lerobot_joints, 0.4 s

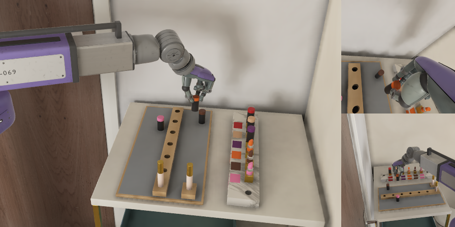R joints -41 88 116 14 -53 -23, 541 498 965, 0 0 -100, 51 86 0, 13, tips 15 33 121, 24 62 123, 6 61 122, -8 28 66, -17 31 58. Torso joints 690. Base. Camera 874 -530 1619, -31 77 -55, 93 37 0
{"j1.pos": -41.3, "j2.pos": 87.7, "j3.pos": 115.9, "j4.pos": 13.6, "j5.pos": -53.0, "j6.pos": -22.7, "grip.pos": 14, "thumb_x.pos": 14.9, "thumb_y.pos": 33.2, "thumb_z.pos": 121.3, "index_x.pos": 23.6, "index_y.pos": 61.9, "index_z.pos": 122.5, "middle_x.pos": 5.5, "middle_y.pos": 60.6, "middle_z.pos": 122.2, "ring_x.pos": -7.6, "ring_y.pos": 28.4, "ring_z.pos": 66.4, "little_x.pos": -16.7, "little_y.pos": 30.6, "little_z.pos": 58.0, "t1.pos": 690.1, "forward.pos": 0.0, "left.pos": 0.0, "turn_left.pos": 0.0}

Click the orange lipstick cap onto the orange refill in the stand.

{"j1.pos": -32.4, "j2.pos": 88.0, "j3.pos": 184.2, "j4.pos": 19.1, "j5.pos": -55.6, "j6.pos": -33.1, "grip.pos": 0, "thumb_x.pos": 17.2, "thumb_y.pos": 53.9, "thumb_z.pos": 112.5, "index_x.pos": 22.0, "index_y.pos": 51.8, "index_z.pos": 119.6, "middle_x.pos": 5.3, "middle_y.pos": 50.6, "middle_z.pos": 117.4, "ring_x.pos": -8.2, "ring_y.pos": 28.7, "ring_z.pos": 63.4, "little_x.pos": -16.6, "little_y.pos": 31.0, "little_z.pos": 57.1, "t1.pos": 690.1, "forward.pos": -0.1, "left.pos": 0.0, "turn_left.pos": 0.0}
